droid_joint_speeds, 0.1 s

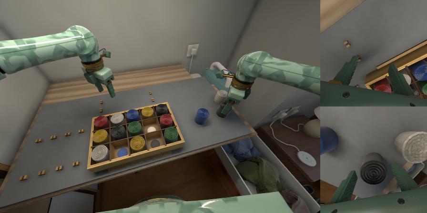R joints 88 62 -91 101 117 -101 15, 463 -345 73, -1 1 -100, 82 -57 -1, 71. L joints 102 33 -100 82 128 -102 45, 545 196 131, 0 0 -100, -57 -82 0, 63. Torso joints 369. Base. Camera 132 -7 492, 64 -6 -76, -9 -100 0

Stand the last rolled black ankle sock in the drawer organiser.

[-0.02, -0.02, 0.00, -0.04, -0.01, 0.01, -0.03, 0.67, 0.00, 0.00, 0.00, 0.00, 0.00, 0.00, 0.00, 0.43, 0.000, 0.000, 0.000, 0.00]
